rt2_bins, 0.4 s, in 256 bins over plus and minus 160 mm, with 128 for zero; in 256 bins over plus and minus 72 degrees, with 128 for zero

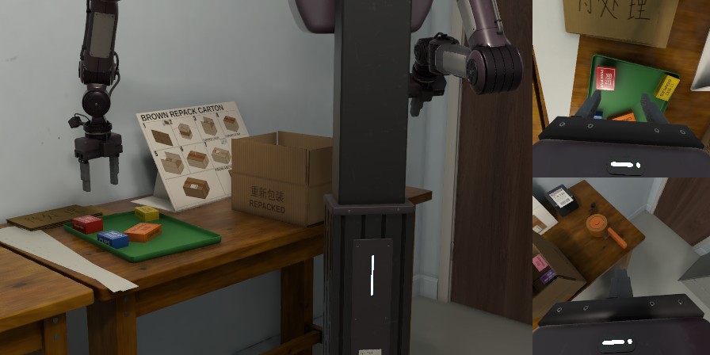R 397 -232 284, 62 -1 -79, 6 -100 6, 0. L 302 593 123, 8 1 -100, 69 -72 5, 72. Base. Camera -1512 312 520, 97 -7 -21, -8 -100 0

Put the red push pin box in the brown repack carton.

0 128 128 128 128 128 128 255 116 153 110 127 134 125 88 128 128 128
